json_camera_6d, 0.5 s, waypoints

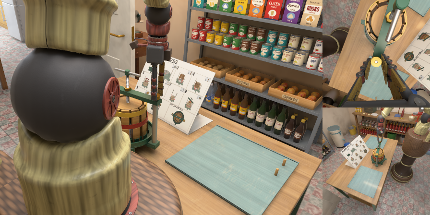R -20 -54 945, -4 88 48, 21 -46 86, 31. Base. Camera 678, 4 -87 -48
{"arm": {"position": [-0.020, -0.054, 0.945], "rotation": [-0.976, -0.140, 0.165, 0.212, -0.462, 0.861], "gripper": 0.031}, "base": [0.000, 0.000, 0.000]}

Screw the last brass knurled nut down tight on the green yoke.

{"arm": {"position": [-0.020, -0.054, 0.945], "rotation": [-0.980, -0.132, 0.150, 0.194, -0.463, 0.865], "gripper": 0.046}, "base": [0.000, 0.000, 0.001]}
